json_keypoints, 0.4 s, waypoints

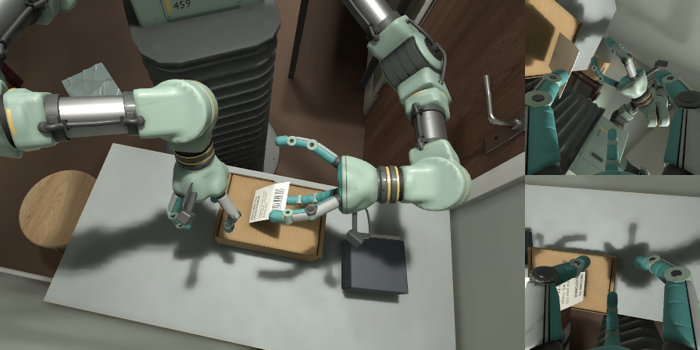R 505 -109 965, 36 -6 -93, -76 -60 -25, 72, tips 0 -45 147, 38 22 147, -38 22 146. L 520 29 1045, -39 -88 -28, 73 -48 49, 134, tips 0 74 147, 66 -38 147, -65 -37 147. Base. Camera 675 -84 1534, -35 16 -92, 32 95 4
{"right": {"points": [462.3, -101.3, 1076.2, 540.4, -81.0, 976.2, 470.4, -136.2, 952.8], "thumb": [0.0, -44.7, 146.8], "index": [38.0, 22.1, 146.5], "middle": [-37.8, 21.7, 146.5]}, "left": {"points": [566.0, 134.9, 1078.7, 576.1, -7.4, 1082.9, 462.9, 66.2, 1007.9], "thumb": [0.0, 74.4, 146.9], "index": [66.1, -38.2, 146.9], "middle": [-64.8, -37.2, 146.8]}, "base": [0.0, 0.0, 0.000]}

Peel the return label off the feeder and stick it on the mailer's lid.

{"right": {"points": [462.5, -101.5, 1076.2, 540.8, -81.1, 976.2, 470.5, -136.5, 952.7], "thumb": [0.0, -44.2, 146.8], "index": [38.8, 22.5, 146.4], "middle": [-38.5, 21.9, 146.4]}, "left": {"points": [567.0, 135.6, 1078.3, 577.2, -6.8, 1082.2, 463.9, 66.9, 1007.3], "thumb": [0.0, 74.8, 146.9], "index": [66.5, -38.2, 146.3], "middle": [-64.4, -37.7, 146.4]}, "base": [0.1, 0.0, 0.000]}
